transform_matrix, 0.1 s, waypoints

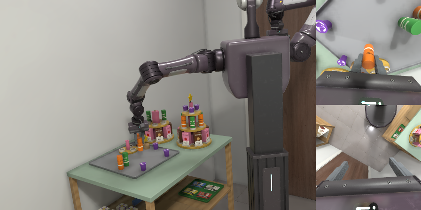R 374 -236 522, 0 0 -100, 0 100 0, 110. L 230 614 102, 20 5 -98, -22 98 0, 29. Base. Camera -1534 467 730, 97 1 -23, -1 -99 -10
right matrix: -1.000 0.001 -0.001 0.374 0.001 1.000 -0.002 -0.236 0.001 -0.002 -1.000 0.522; gripper: 0.110
left matrix: -0.955 -0.216 0.204 0.230 -0.211 0.976 0.047 0.614 -0.210 0.002 -0.978 0.102; gripper: 0.029
base: 0.000 0.000 0.000

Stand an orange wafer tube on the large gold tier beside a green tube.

right matrix: -1.000 0.001 -0.001 0.375 0.001 1.000 0.000 -0.237 0.001 0.000 -1.000 0.522
left matrix: -0.955 -0.216 0.205 0.288 -0.210 0.976 0.052 0.582 -0.211 0.007 -0.977 0.129; gripper: 0.024
